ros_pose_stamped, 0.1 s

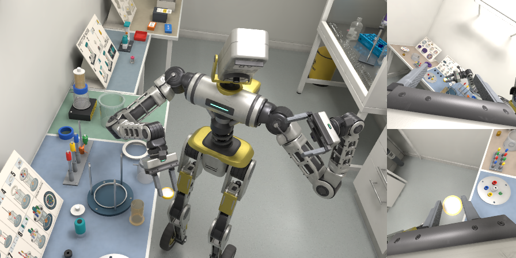R 448 -16 1067, 34 55 -77, 85 -53 0, 46. L 257 312 1341, 75 -66 -7, -59 -71 37, 110. Base. Camera 1221 353 2048, -72 -29 -63, -46 88 12
right_pose: {position: {x: 0.4485, y: -0.0162, z: 1.0673}, orientation: {x: -0.823, y: -0.454, z: -0.299, w: 0.167}}
right_gripper: {position: 0.0460}
left_pose: {position: {x: 0.2573, y: 0.3121, z: 1.3413}, orientation: {x: 0.721, y: -0.123, z: 0.580, w: 0.358}}
left_gripper: {position: 0.1100}
base: {forward: 0.0000, left: 0.0000, turn_left: 0.000}

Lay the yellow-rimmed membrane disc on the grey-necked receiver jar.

right_pose: {position: {x: 0.4469, y: -0.0163, z: 1.0682}, orientation: {x: -0.823, y: -0.454, z: -0.300, w: 0.166}}
right_gripper: {position: 0.0421}
left_pose: {position: {x: 0.2552, y: 0.3121, z: 1.3419}, orientation: {x: 0.721, y: -0.123, z: 0.581, w: 0.357}}
base: {forward: -0.0022, left: 0.0000, turn_left: -0.018}
